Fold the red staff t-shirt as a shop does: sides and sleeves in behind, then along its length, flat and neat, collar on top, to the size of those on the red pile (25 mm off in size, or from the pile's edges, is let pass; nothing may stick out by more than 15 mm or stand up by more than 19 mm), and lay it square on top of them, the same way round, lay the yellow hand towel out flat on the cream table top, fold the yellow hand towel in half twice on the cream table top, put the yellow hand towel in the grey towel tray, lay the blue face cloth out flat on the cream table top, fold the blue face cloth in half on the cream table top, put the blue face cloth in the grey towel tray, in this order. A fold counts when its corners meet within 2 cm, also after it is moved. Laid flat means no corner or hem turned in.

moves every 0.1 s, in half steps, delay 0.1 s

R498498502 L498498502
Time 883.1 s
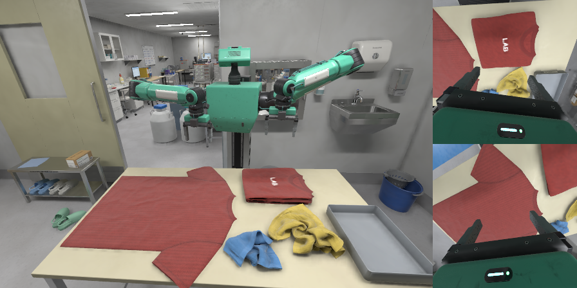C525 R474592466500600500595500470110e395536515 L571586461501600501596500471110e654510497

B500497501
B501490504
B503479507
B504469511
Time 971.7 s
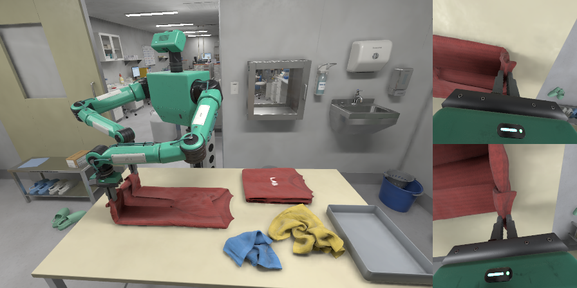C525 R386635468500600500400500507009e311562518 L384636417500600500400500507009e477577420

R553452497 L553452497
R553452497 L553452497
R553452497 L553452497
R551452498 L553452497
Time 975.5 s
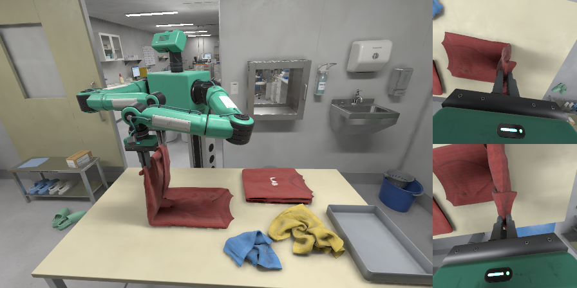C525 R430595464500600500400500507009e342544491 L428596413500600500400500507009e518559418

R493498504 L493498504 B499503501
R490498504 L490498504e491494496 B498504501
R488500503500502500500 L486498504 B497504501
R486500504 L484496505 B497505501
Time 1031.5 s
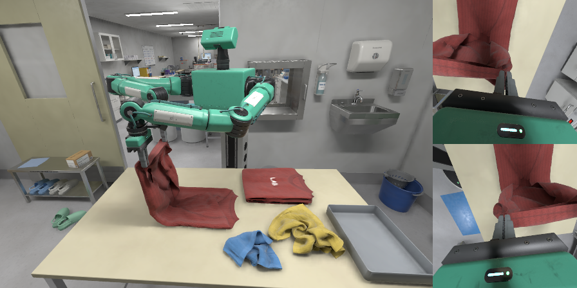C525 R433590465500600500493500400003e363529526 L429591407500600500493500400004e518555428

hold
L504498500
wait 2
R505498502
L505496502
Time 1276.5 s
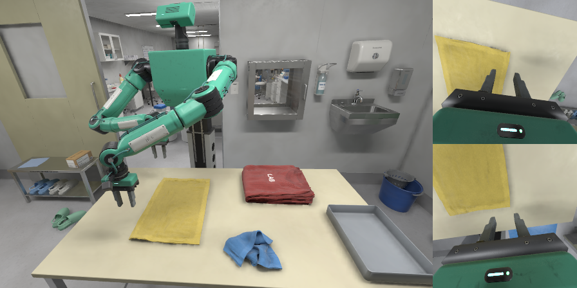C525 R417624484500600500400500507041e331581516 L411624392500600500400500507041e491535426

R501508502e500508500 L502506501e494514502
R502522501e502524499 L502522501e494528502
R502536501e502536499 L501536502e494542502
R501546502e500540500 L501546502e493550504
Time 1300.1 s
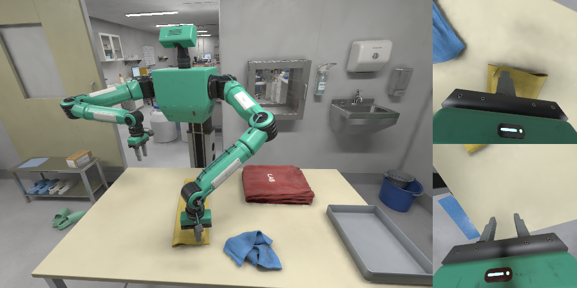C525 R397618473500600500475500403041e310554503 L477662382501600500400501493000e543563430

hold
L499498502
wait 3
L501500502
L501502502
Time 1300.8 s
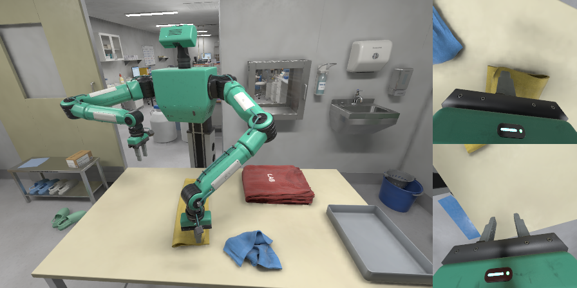C525 R397618473500600500475500403041e310554503 L477663383501600500400501493000e543563430

hold
L501502502
hold
L501502502
hold
L501504502
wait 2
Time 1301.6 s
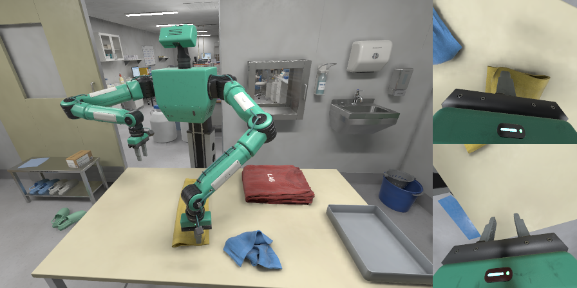C525 R397618473500600500475500403041e310554503 L477664383501600500400501493000e543563430

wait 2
L507502502500500500514
L513502502500500500518
L514502504
L509502504500500500505
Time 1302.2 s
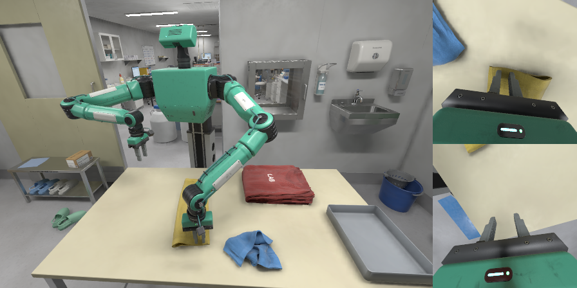C525 R397618473500600500475500403041e310554503 L478663383501600500400501493017e544563430

L509504502
L507504502500500500505
L509502504
L509502504
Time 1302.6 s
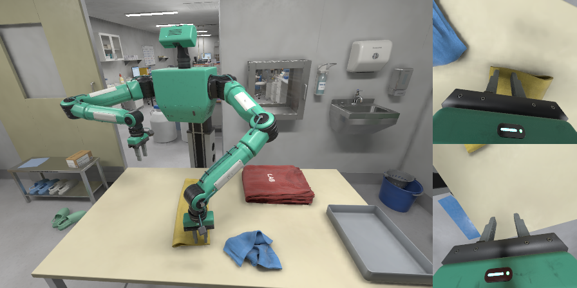C525 R397618473500600500475500403041e310554503 L479663383501600500400501493027e545563430

hold
hold
hold
L504498501
L504494501
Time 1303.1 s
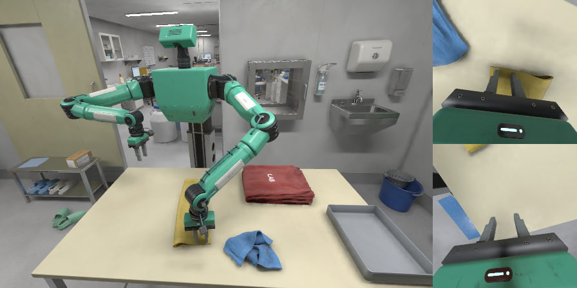C525 R397618473500600500475500403041e310554503 L480663383501600500400501493027e546563431

L502484501
L501472502498496501500
L501468502498488501500
L501472502500482500504
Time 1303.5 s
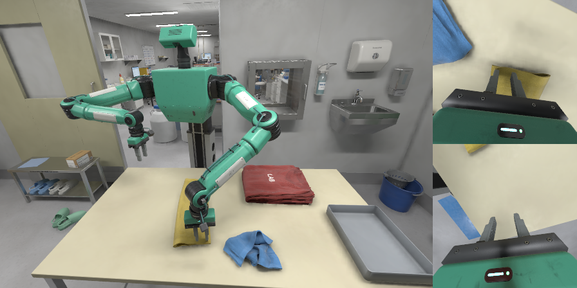C525 R397618473500600500475500403041e310554503 L480659383501600500400501491027e547561431

L499478502500476500500
L497480503500470500503
L496482501500468500500
L496482501501468502500
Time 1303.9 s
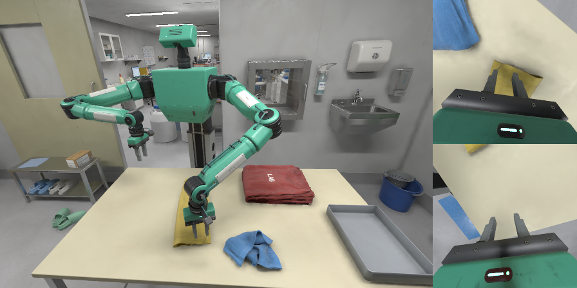C525 R397618473500600500475500403041e310554503 L480655383501600500404501471033e549560431

L494484502501468502500e494492495
L494486502500468500504
L492486502500468500500
L492488502500468500500
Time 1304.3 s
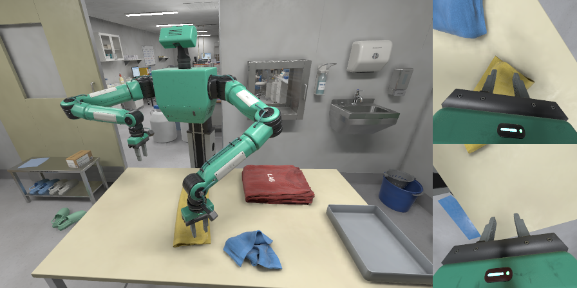C525 R397618473500600500475500403041e310554503 L478652383500600500416500446037e549558430

L494490502500468500500
L494492502500468500504
L494494502500468500500
L497496503500468500500
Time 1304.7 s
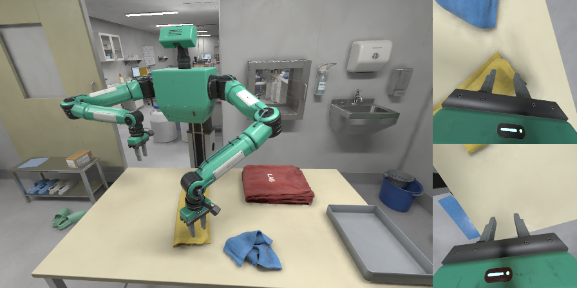C525 R397618473500600500475500403041e310554503 L477650383500600500430500429041e548558430

L497498503500468500500
L498500501500468500500e491500496
L498500501500468500500
L496498501500468500503
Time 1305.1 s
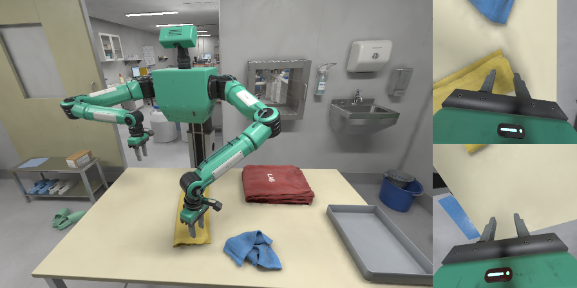C525 R397618473500600500475500403041e310554503 L477650382500600500449501414041e548558430

L496498501500470500500
L496498501500470500500
L496498501500468500500
L496498501500468500500
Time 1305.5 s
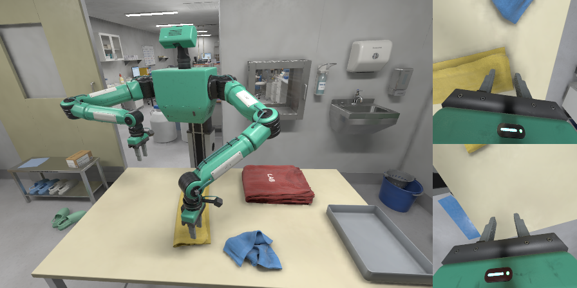C525 R397618473500600500475500403041e310554503 L475650382500600501475501403044e547559430

L498500501500468500500
L498500501500470500503
L496498501500472500500e491496496
L496498501500476500500
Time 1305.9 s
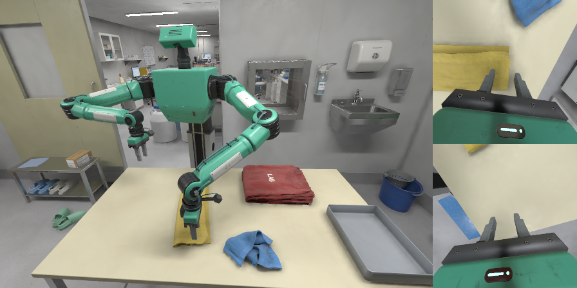C525 R397618473500600500475500403041e310554503 L475651382500600501495501400044e546560430

L498498501500484500500
L501500502500490500503
hold
hold
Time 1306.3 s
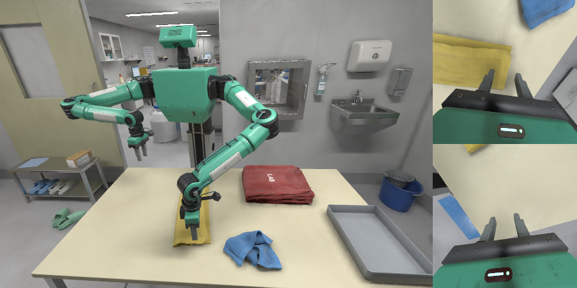C525 R397618473500600500475500403041e310554503 L475651382500600501507501400047e546559430

hold
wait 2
L501504502502500501500
L501512502507500502500
L498520501511500501500
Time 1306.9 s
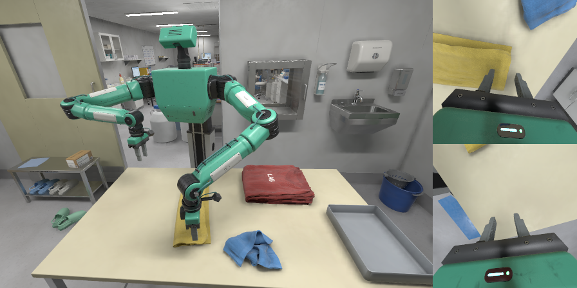C525 R397618473500600500475500403041e310554503 L475652382500600503507503400047e546560430

L500522500513500500500
L501524502511500501500
L501524504506500500500
L501524504504500501500
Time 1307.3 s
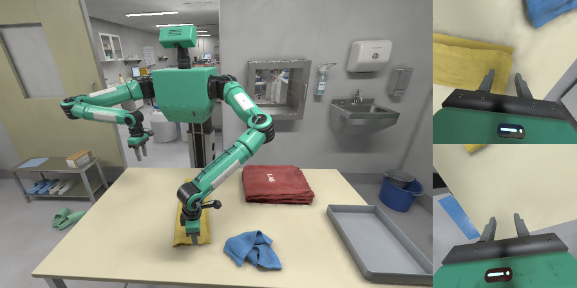C525 R397618473500600500475500403041e310554503 L475658382499599511507511401047e541565429

L501524504
L501520502
L501516502
hold
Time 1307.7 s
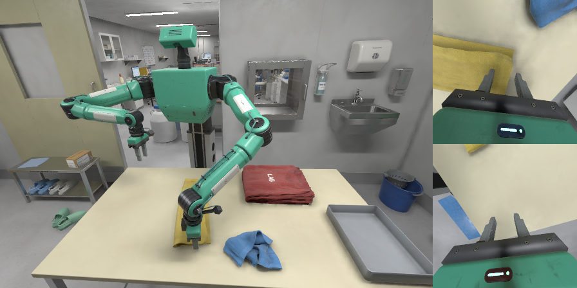C525 R397618473500600500475500403041e310554503 L475662382499599513507513401047e539567430

hold
L501498502
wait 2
L501500502
L499504502
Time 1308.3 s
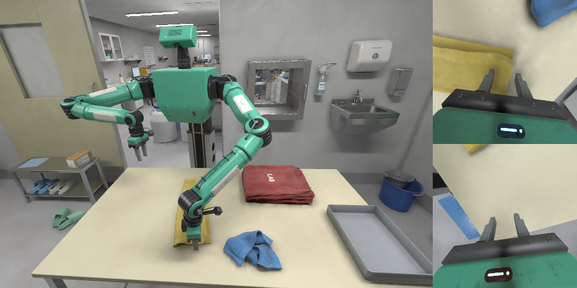C525 R397618473500600500475500403041e310554503 L475663382499599513507513401047e539568430

L499506504
L501506504
hold
hold
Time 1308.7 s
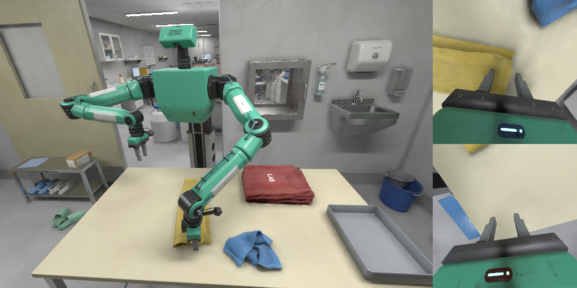C525 R397617473500600500475500403041e310554503 L474664382499599512507512401047e539569430

L501506504
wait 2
L501504504500500500495
L502504506502500499500
L500504508504500499494
L500504508
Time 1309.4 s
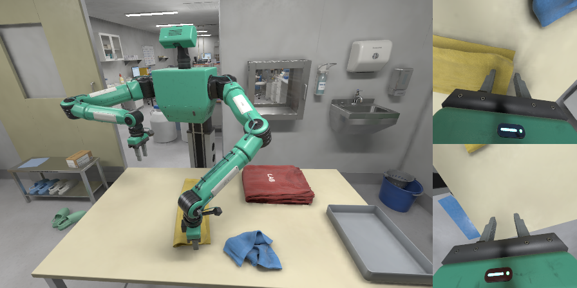C525 R397618473500600500475500403041e310554503 L474664382499599513507513401042e539569430

L500502508502500501495
L501502510504500501500
L502504508504500501496
L500502508504500501500
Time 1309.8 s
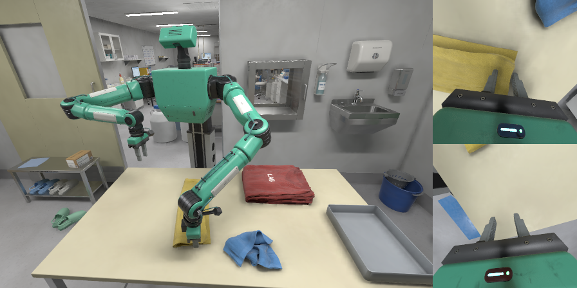C525 R397618473500600500475500403041e310554503 L474664383499599516507516401029e538569430

L500504508504500499495
L501504510506500498500
L501502510506500500495
L500502508506500500500
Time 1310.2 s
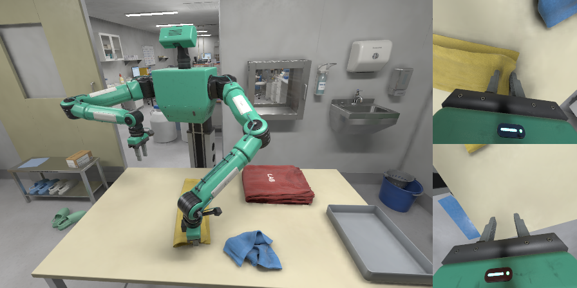C525 R397618473500600500475500403041e310554503 L474664384499598519507519402025e538569430

L502504508506500500495
L500504508509500502500
L501502510506500500491
L501502512504500499491
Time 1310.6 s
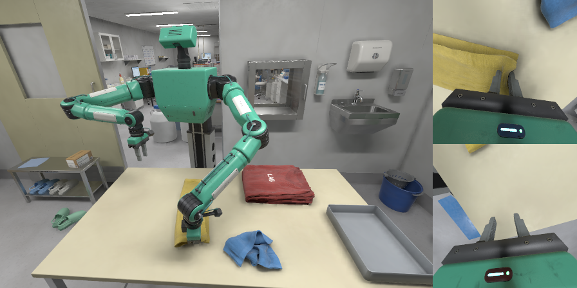C525 R397618473500600500475500403041e310554503 L474664385498597524506524403017e536570430

L501504510502500499494
L502504508500500500495
hold
hold
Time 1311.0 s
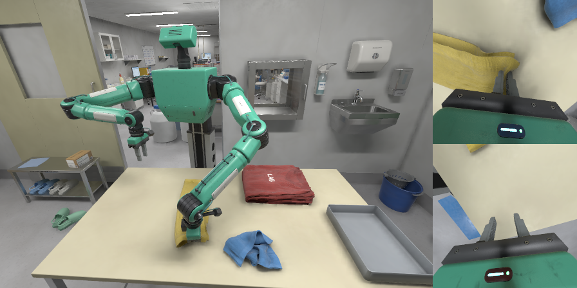C525 R397618473500600500475500403041e310554503 L474664386498597526506526404008e537570430

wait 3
L501504504
hold
hold
L502496506496500499500
L502488508491500498500
L503480510487500500500
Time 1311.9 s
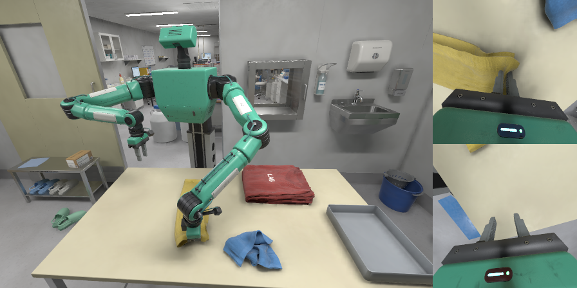C525 R397618473500600500475500403041e310554503 L474663387499597523506523403008e539569430

L501474510485500500500
L500472513483500499500
L498474515483500499500
L499476517483500499500
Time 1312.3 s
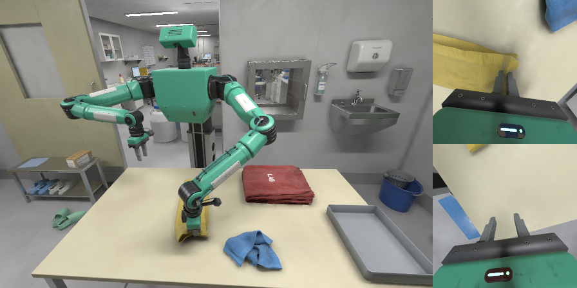C525 R397617473500600500475500403041e310554503 L474657390499599511506511401008e546565431

L499476517485500498500
L497480518487500500500
L498484515490500501500
hold
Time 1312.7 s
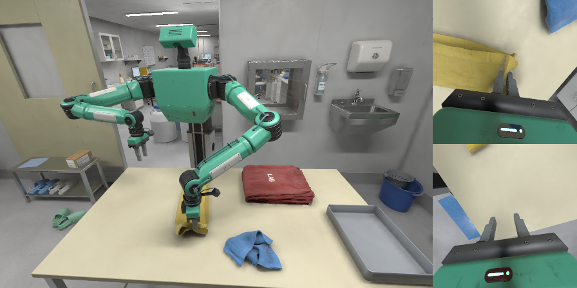C525 R397618473500600500475500403041e310554503 L474654392500600502507502400008e549562432

L501496504
L501498502
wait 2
L500492506
L501486510
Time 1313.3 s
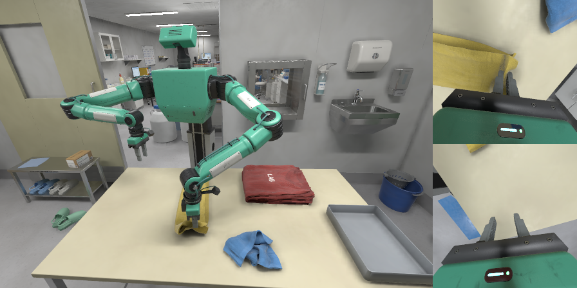C525 R397618473500600500475500403041e310554503 L474653393500600501506501400008e550562432

L501478516498502499500e501488498
L498472523e506482498
L498468530e508482500
L498466530500502500500
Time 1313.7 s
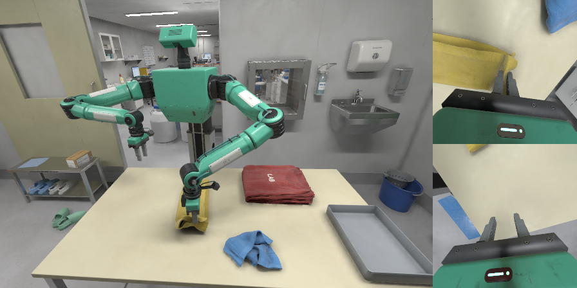C525 R397617473500600500475500403041e310554503 L474649396500600500506500400008e552559432

L498464530
L497466532
L497466534500502500500
L497468534
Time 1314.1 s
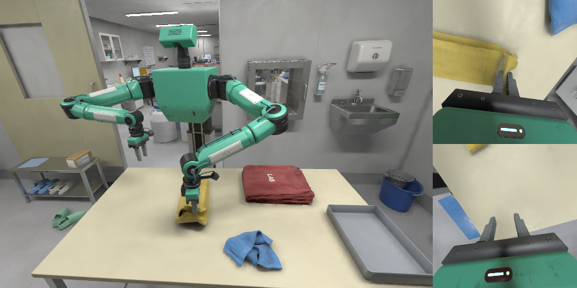C525 R397618473500600500475500403041e310554503 L473642403500600500505500400008e555556433

L497468534500502500500
L497470534
L497470534500502500500
L498470536
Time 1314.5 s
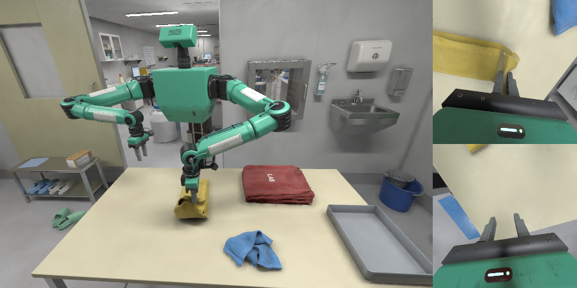C525 R397618473500600500475500403041e310554503 L472635410500600500503500400008e558553434

L498470536
L496472537500502500500
L497472538
L497472538500502500500e502488499
